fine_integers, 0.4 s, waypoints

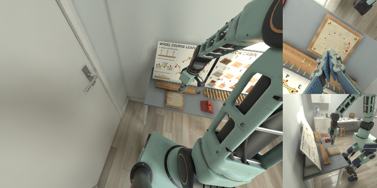R 432 106 120, 1 -1 -100, -88 48 -1, 1. Camera -19 168 647, 48 26 -84, 47 -88 0
43233,10557,12007,-16001,26947,-163,114

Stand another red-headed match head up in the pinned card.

38753,12496,9315,-19220,24862,-42,0
